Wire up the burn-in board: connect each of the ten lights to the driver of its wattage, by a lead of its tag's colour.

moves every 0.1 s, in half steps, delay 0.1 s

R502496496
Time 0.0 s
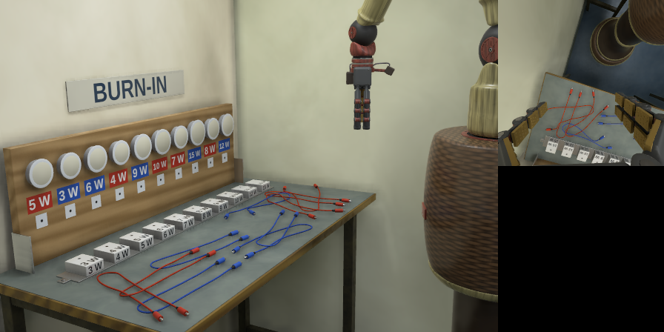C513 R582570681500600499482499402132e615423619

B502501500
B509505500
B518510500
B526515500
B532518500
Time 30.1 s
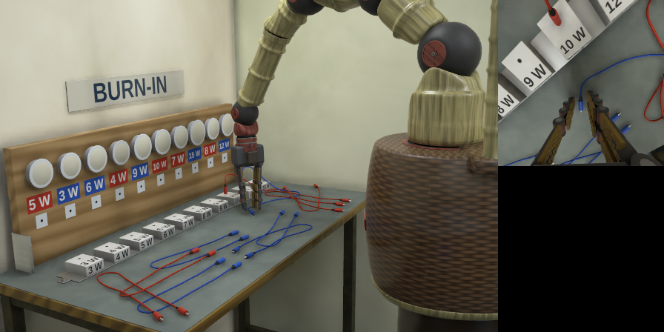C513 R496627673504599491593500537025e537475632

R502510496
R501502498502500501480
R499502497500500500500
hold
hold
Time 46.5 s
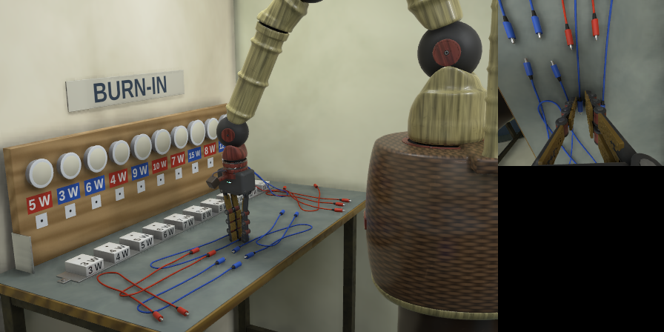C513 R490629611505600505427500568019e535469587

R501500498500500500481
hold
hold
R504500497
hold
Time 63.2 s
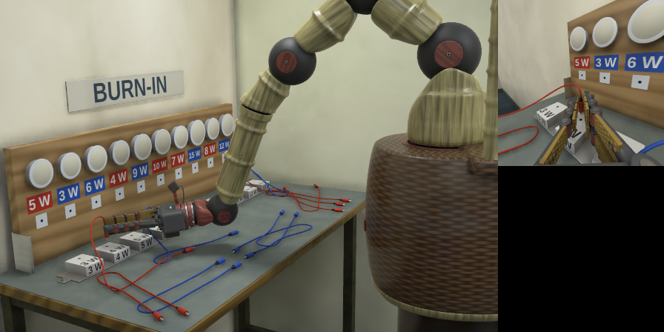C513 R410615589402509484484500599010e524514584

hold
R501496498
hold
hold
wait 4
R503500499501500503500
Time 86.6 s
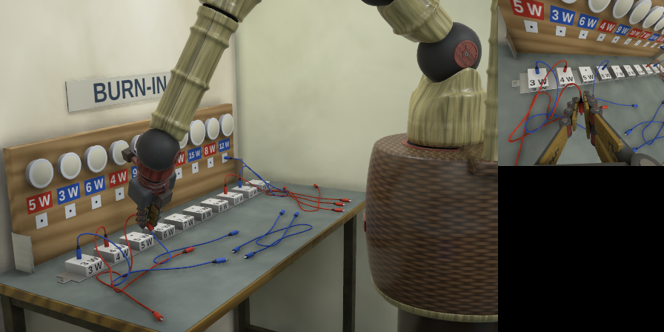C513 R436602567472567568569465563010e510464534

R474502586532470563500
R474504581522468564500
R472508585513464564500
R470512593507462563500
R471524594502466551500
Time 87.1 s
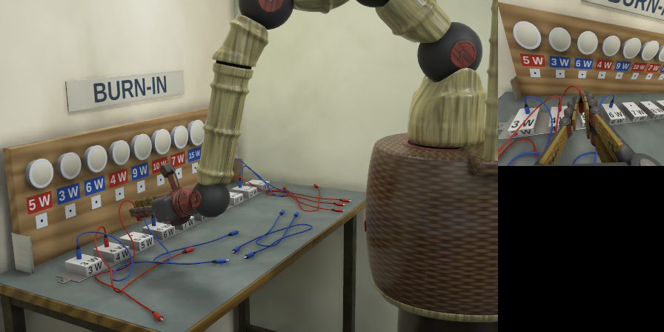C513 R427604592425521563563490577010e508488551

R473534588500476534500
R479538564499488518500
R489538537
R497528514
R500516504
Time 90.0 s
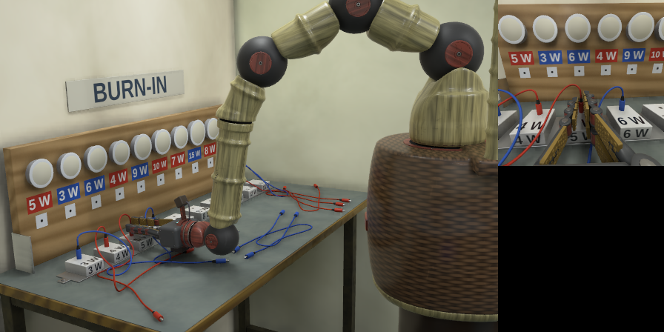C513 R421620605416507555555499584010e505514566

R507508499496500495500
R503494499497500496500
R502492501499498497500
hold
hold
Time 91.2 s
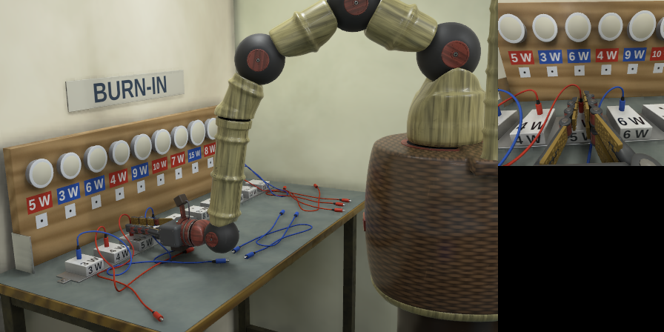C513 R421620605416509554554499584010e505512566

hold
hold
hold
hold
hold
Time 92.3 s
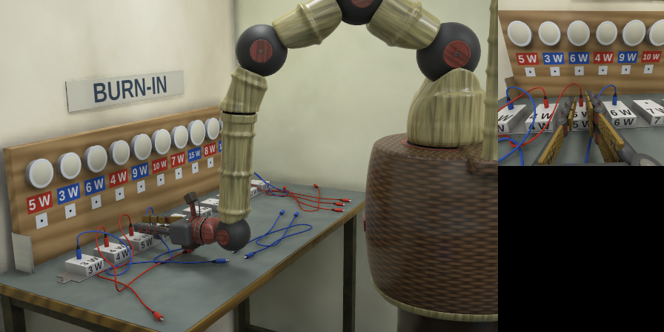C513 R431617599418512556556497583020e507505560

R522418455491538450500
R519442440483542443500
R513468427473538444500
R507486420466532450500
R509500416460528453500
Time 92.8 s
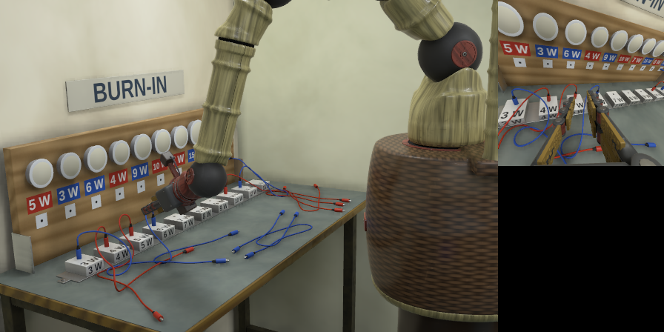C513 R438601585451547573573475564026e511471542

R511502406452524458500
R512506395444522465500
R513508384439518474500
R517510373437516482500
R519514365438514489500
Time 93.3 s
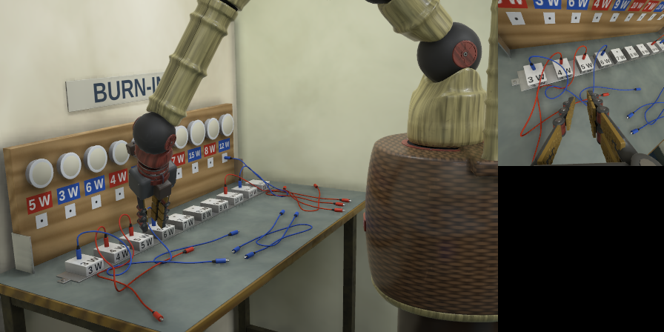C513 R441603557489587547577478560026e512457538

R520516360439514491500
R519520365444512490500
R517526368447510485500
R516536379456506485500
R515546397467502489500
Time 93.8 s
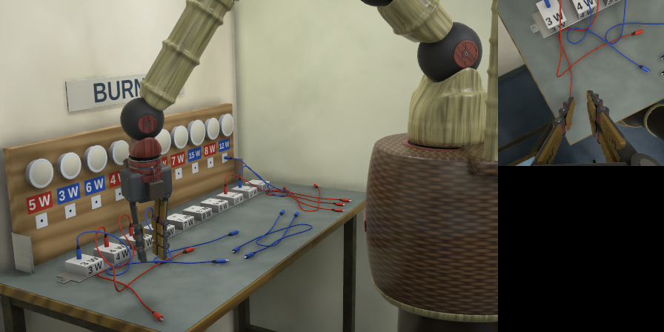C513 R446609522502600503583497556026e510459535

R512550424482500495500
R509546455
R504534480496500500500
R503518495
R500504500
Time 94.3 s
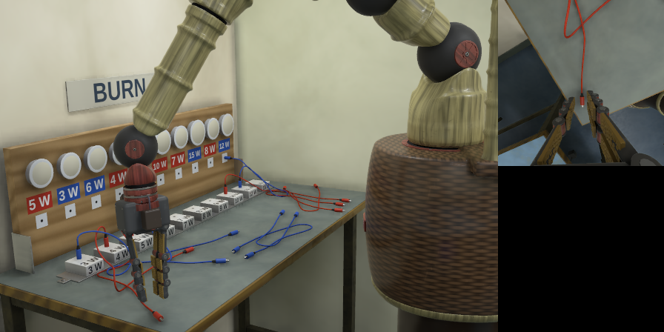C513 R448620508506600493583499556026e507467531

hold
hold
hold
hold
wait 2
R507512504499500502493
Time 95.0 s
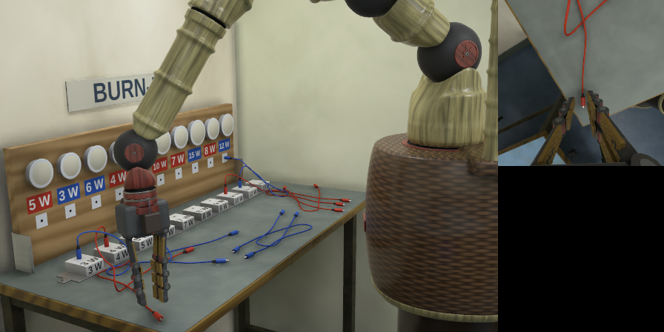C513 R448621508506600492583500556026e507468531

R511526506
R511534506
R504526505
R504516502
R504510502500500500481
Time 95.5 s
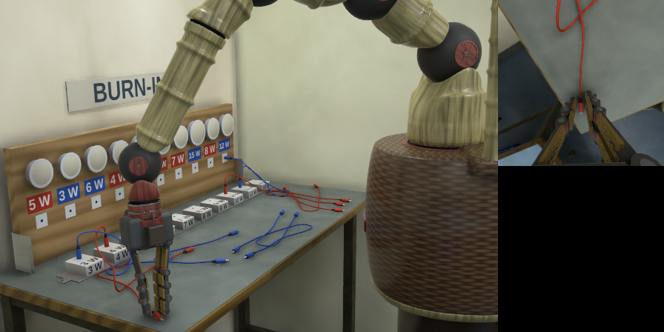C513 R449629509505600492583500556019e505473531

hold
R500502500
R498502499
hold
hold
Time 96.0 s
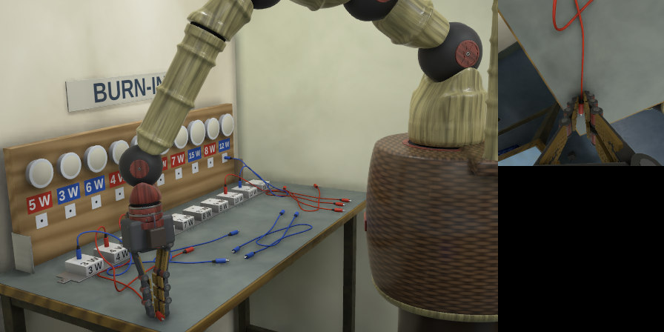C513 R449629509506600492583499556011e505474531

R502486501
R503466504499502502500
R501430507497508501500
R500400513495520502500
R486386526489546503500
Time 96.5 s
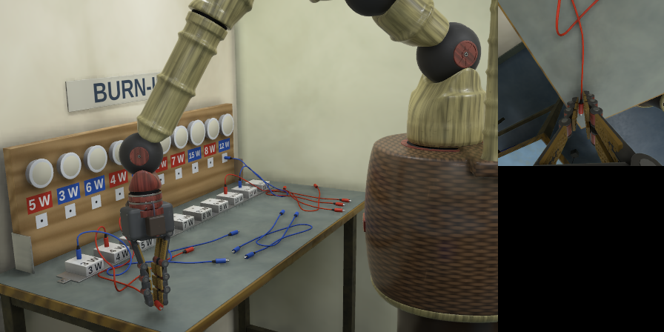C513 R449620510505599491585501553010e507468532

R475392541484570505500
R463412551478586502500
R455434557475590500500
R450454562472590496500
R446466566471590495500
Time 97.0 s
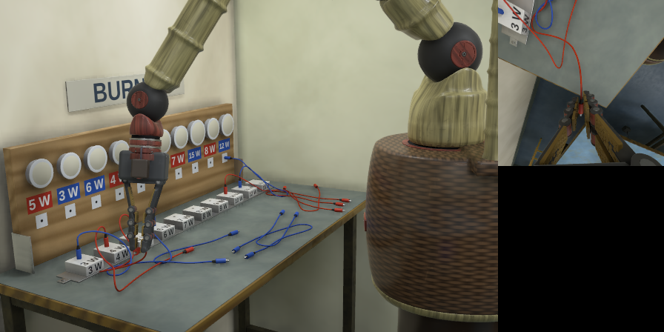C513 R439598523490596474598505480010e514450548

R444474570468588492500
R443482571465586490500
R442488573461582488500
R442490573458580486500
R441490575451578485500
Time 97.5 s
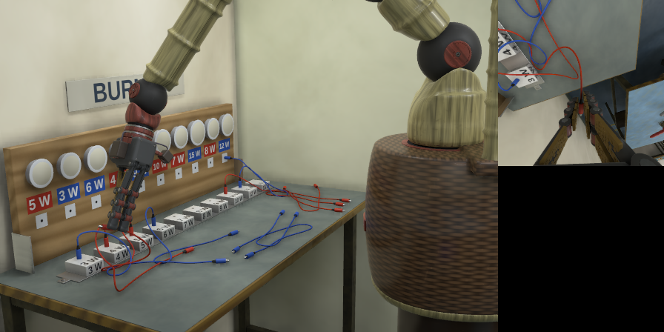C513 R425594538475588460562483424010e513452561

R441490575447574485500
R440492577441570486500
R440494577437566486500
R437500577430562487500
R435508576426556489500
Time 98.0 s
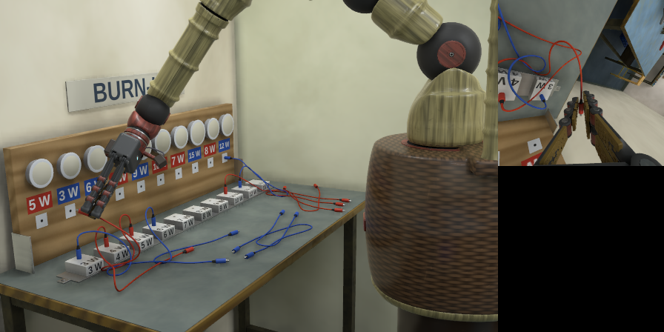C513 R406593560454565440498432427010e507469583

R429526575429544493500
R426542573437534498500
R431556560458522502500e472664546
R440560543478512502500
R451544528
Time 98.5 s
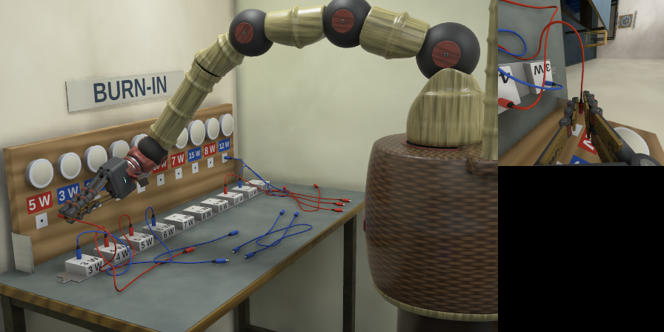C513 R388604577439537430480407468010e501504598

R463522518499502502500
R478504511
R491500504
hold
hold
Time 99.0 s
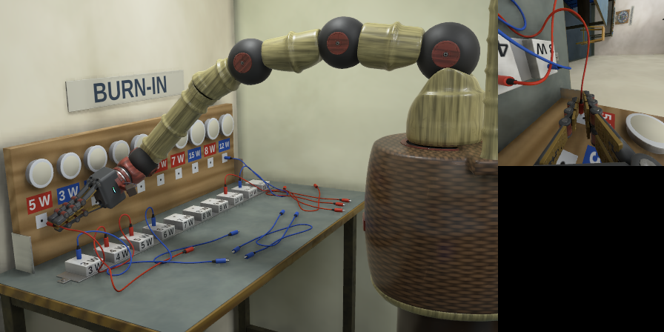C513 R381608580438536431481407469010e501514598

hold
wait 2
R505496496
hold
R505496496
hold
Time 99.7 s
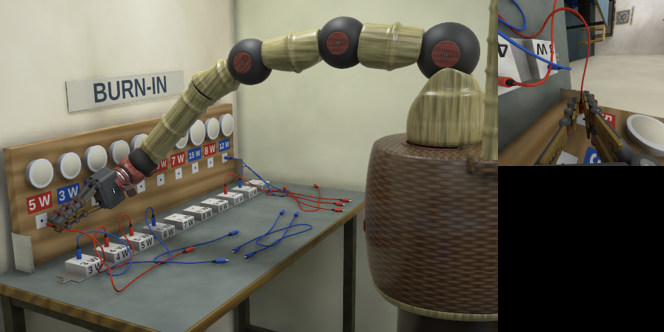C513 R382608580438537431481407468010e501514598

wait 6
R503494499
hold
hold
R502492501501498503500
R501490503504498505500
R499490502504496505500
R499490502505496503500
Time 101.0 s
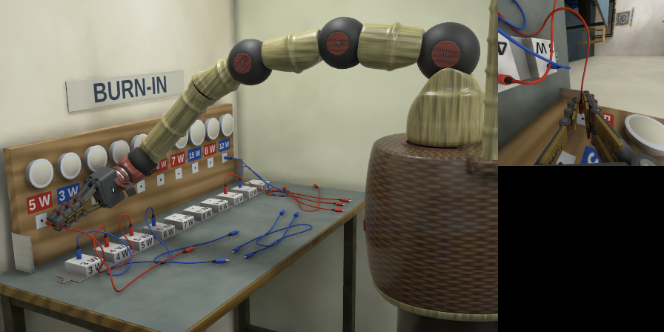C513 R381607580438536430483407467010e501514598

R498492504
R495494504
R495496504
R495496504499502502500
R494492506
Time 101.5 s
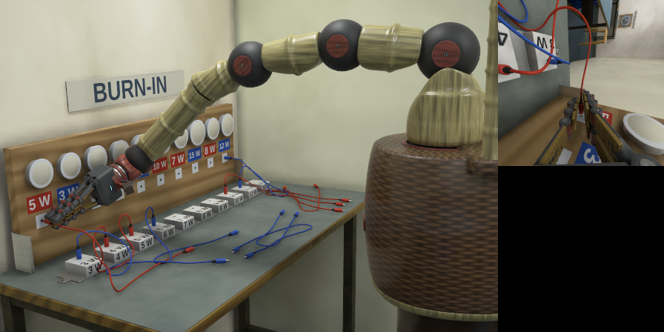C513 R380607581439537430484408465010e501516599

R493492508
R488490514502504501500
R483488518
R486488517501504503500
R490486515
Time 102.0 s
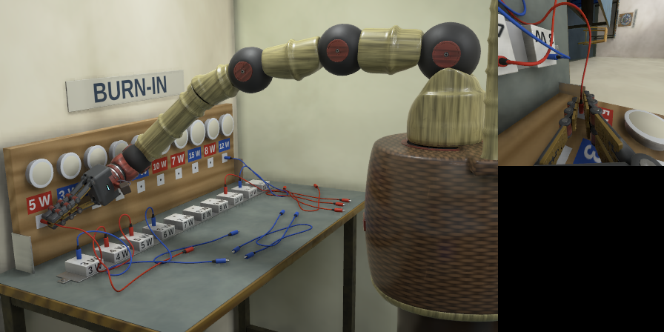C513 R377606582439537430484408465010e501520599

R490486515502506505500
hold
hold
R497490505501504503500
R503492499502502501500
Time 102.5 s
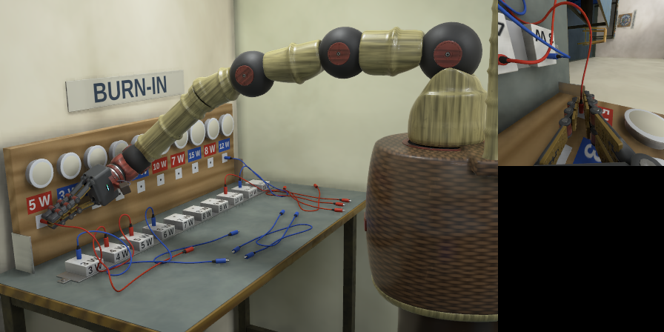C513 R377606582439537430484408465010e501522599

R505494498
hold
R504494500499500502500
hold
hold
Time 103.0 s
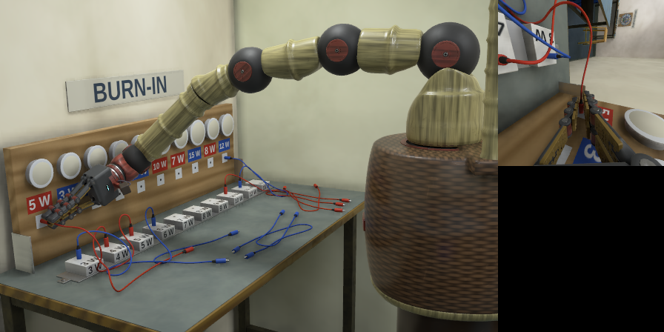C513 R377607582439537430484408465010e501520599

hold
hold
R504494500500500500510
R503494499
R502494501
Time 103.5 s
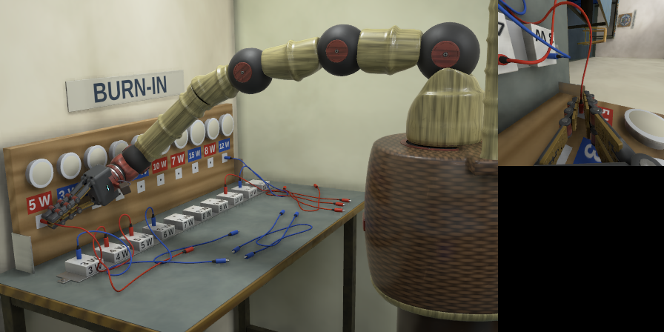C513 R377606582439537430484408465010e501520599

hold
hold
hold
hold
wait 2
R508494498503510504500
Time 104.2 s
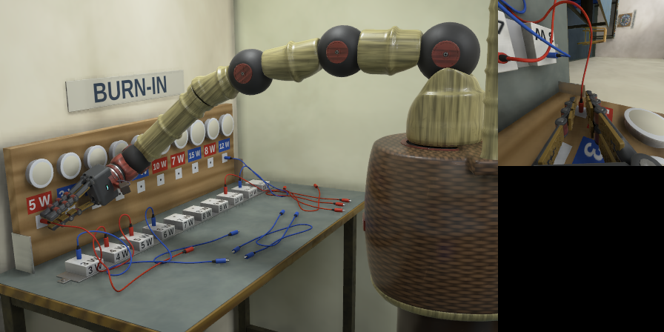C513 R377606582439537430484408465020e501520599

R512492500502518508500
R521486503504522509500
R534482509505520507506
R552458510504516505500
R572438505503512499500
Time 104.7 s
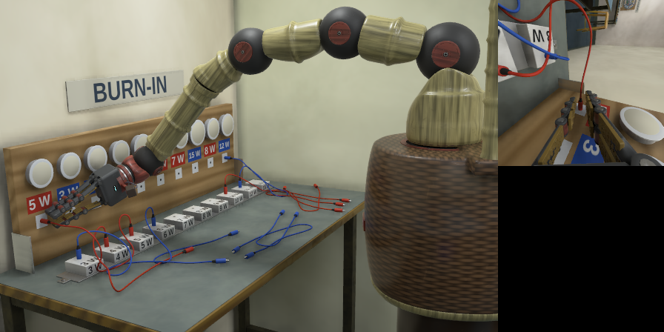C513 R381605584428535440485408465020e502506598

R592430486500504479500
R603438470497500455500
R597458478494502435500
R588480498493508425500
R582498522497520423500
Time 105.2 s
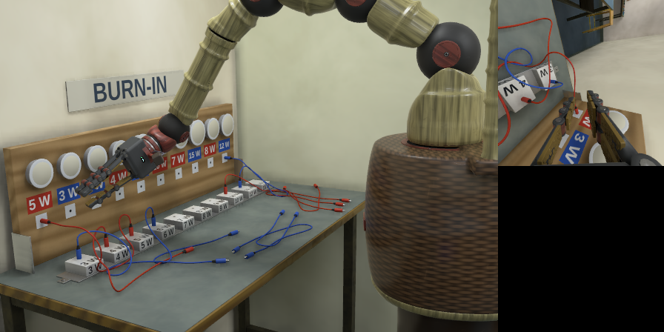C513 R405591581438555445454417468026e511468595

R578506536502532426500
R579510539505540432500
R579512539510546440500
R580514541515548444500
R582518545519552449500
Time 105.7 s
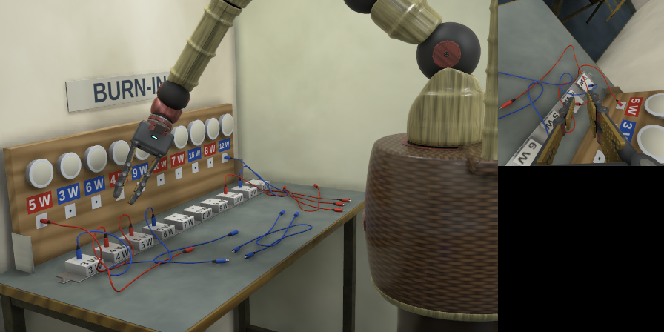C513 R425593589464585462410458491026e516453590

R588522548520554454500
R593522551521558457500
R604526557522562460500
R607528563524564465500
R613532564524562470500
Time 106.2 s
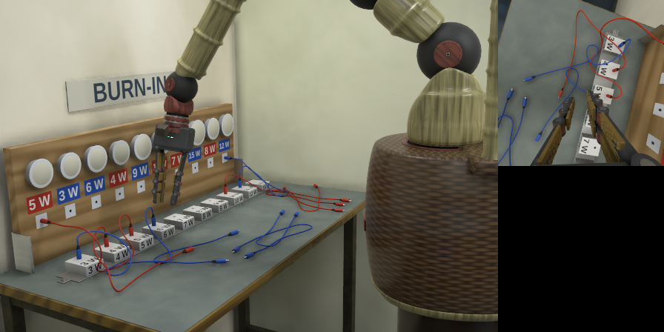C513 R449600602488599489407493535026e519447588

R610536565522556476500
R609542564518548480500
R598550558515538485500
R582556550510524490500
R559556534507512495500
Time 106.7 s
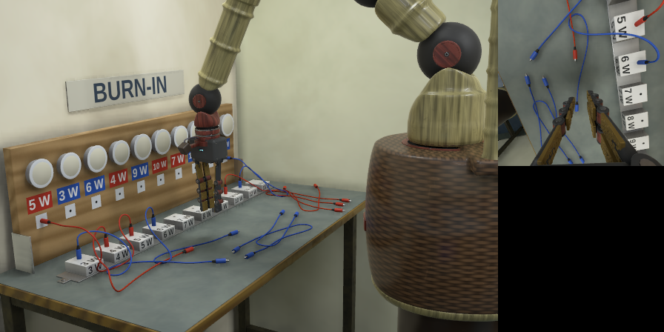C513 R474610616504600505427500568026e520449593

R536548522
R518534510
R505518503
R503508499
hold
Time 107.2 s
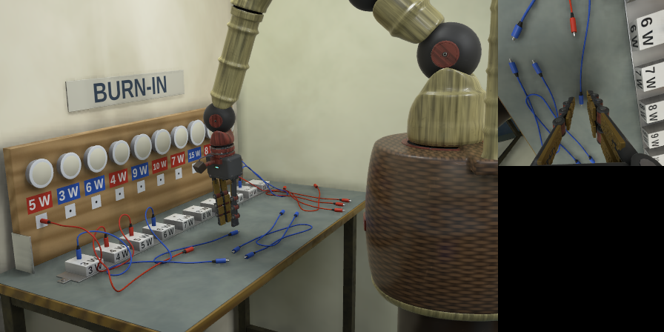C513 R482621621507600507430500572026e518456598

hold
hold
R500496500
hold
R497496501
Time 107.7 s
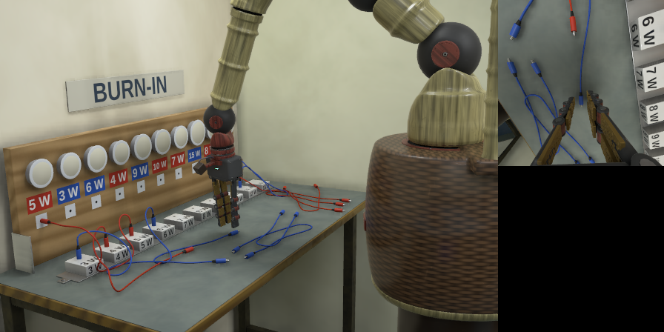C513 R482621621507599507430499572026e518456598

hold
hold
R503498499
hold
hold
hold
R501496498
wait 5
R504498497
hold
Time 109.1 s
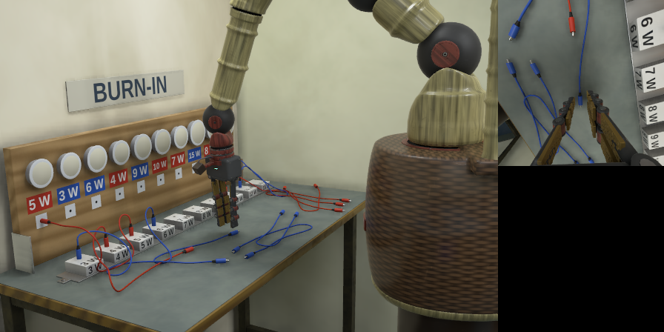C513 R482621621507599507430499572026e518456598

hold
hold
R501510498498500499493
R501524498
R503532499
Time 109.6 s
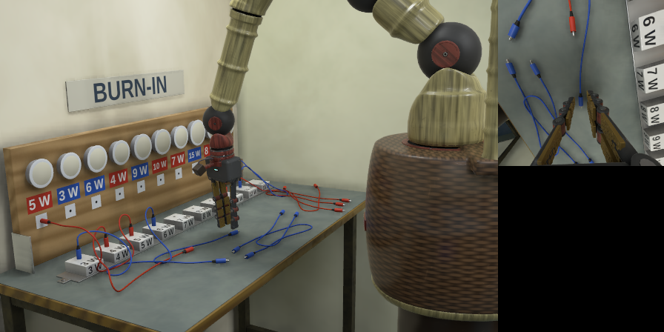C513 R482624621507600507430500572026e516459598

R503528499
R503518499
R503510499499500502500
R504502497
hold
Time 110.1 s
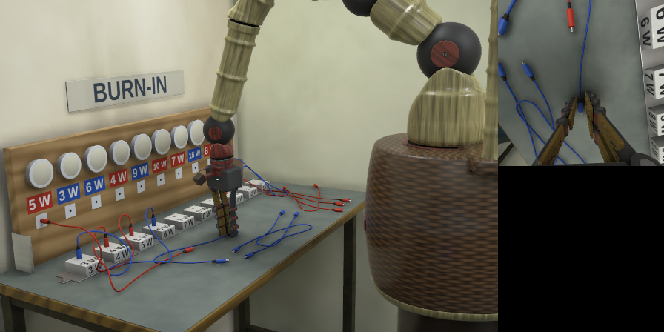C513 R482629621507600506430500572019e515462599

hold
R504500497501500498481
R504502497
hold
hold
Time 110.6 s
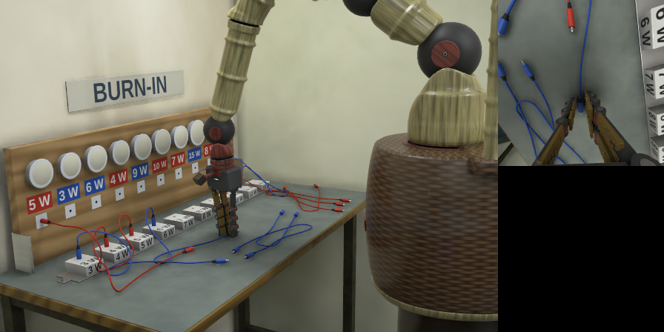C513 R482629621507600507430500572019e515462599

hold
R504502497
hold
hold
hold
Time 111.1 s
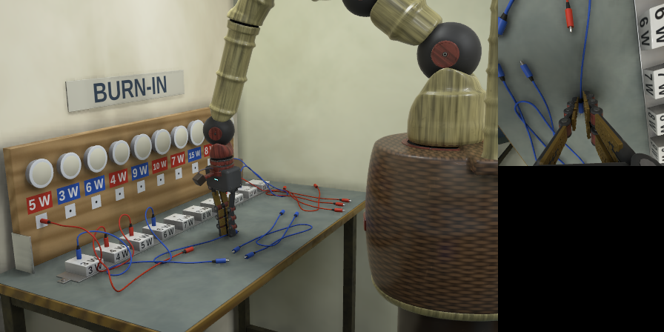C513 R482629622507600507431500572010e515463599

hold
hold
hold
R504484497
R501462498500500500500
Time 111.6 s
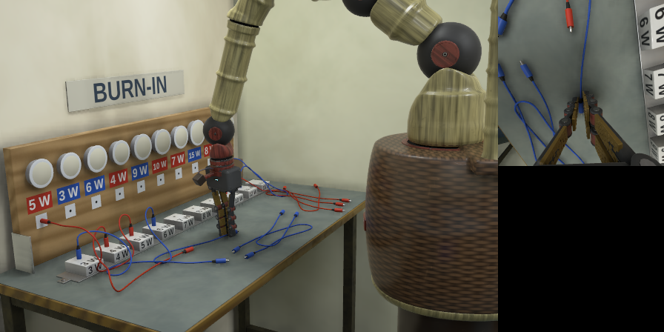C513 R482628621507600506430500572010e515462599

R496426500498496504500
R492398498495488504500
R476382494491472509500
R456382489486456513500
R432400483481446517500
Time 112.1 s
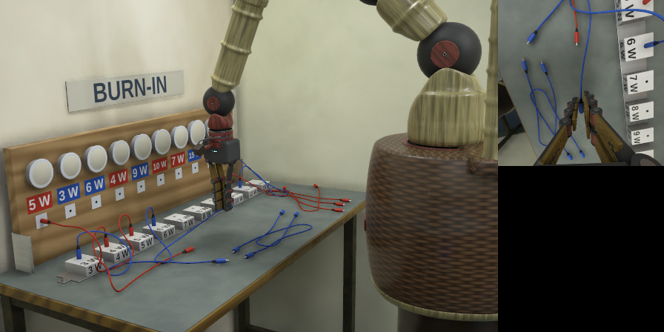C513 R478607621501600503421499562010e523448597

R415424481477442522500
R405450478477440526500
R402464478474440531500
R405476478474442538500
R408482481475442546500
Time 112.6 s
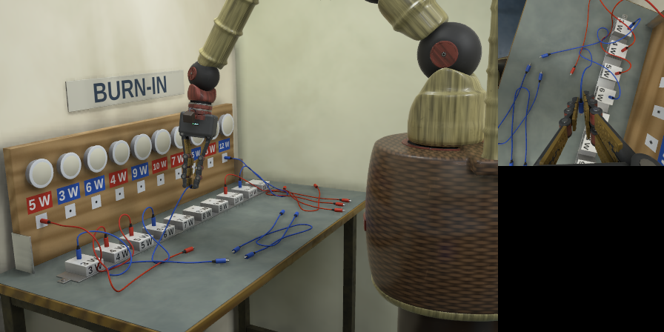C513 R453592615482596477402484512010e526445599

R415490481476444553500
R418492483476446560500
R422496485479448568500
R423502487483452577500
R423512490486456584500
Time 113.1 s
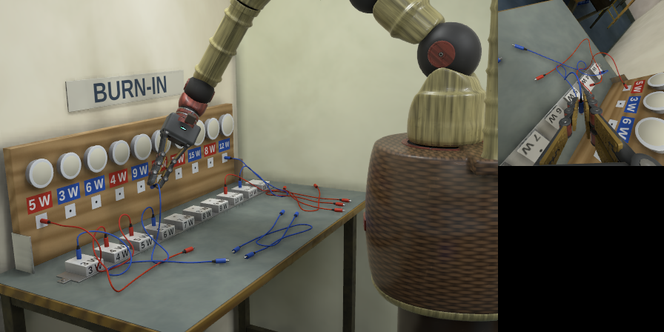C513 R434591612458575449421442479010e523457608

R420526497490462586500
R417540505493470580500
R424554518496482562500
R435560526498492538500
R449544527499498518500
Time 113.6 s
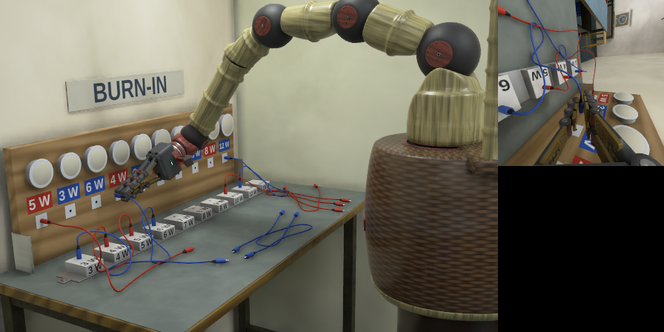C513 R412602615439537429479407470010e515501621

R461524522e484582509
R474504513
R488502505
hold
hold
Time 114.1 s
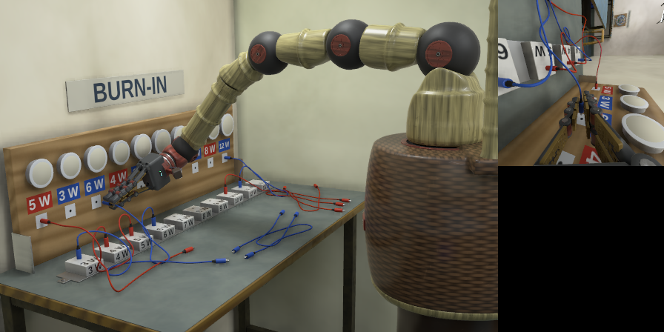C513 R406606619438535430482406470010e513510622

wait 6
R502494496
hold
hold
hold
R497496496502500501500
R492496498504500502500
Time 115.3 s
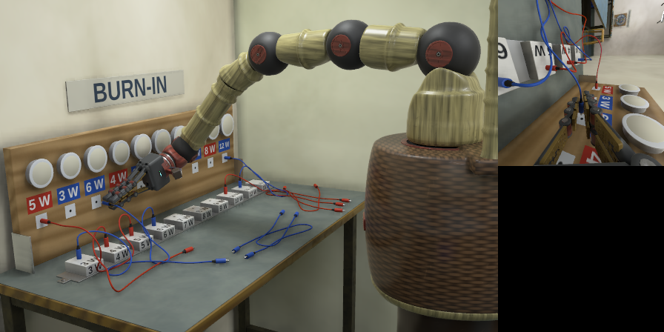C513 R405606619438535430482406470010e513511622

R488496500504500502500
R489496503504500502500
R491496504
R491494504
R493494505500502500500
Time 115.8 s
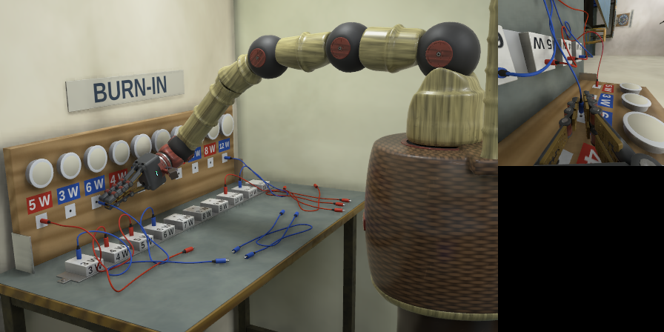C513 R402606619438536430483407467010e512513621

R493492505
R488490509501504503500
R484488516
R485486515
R488486514501506503500
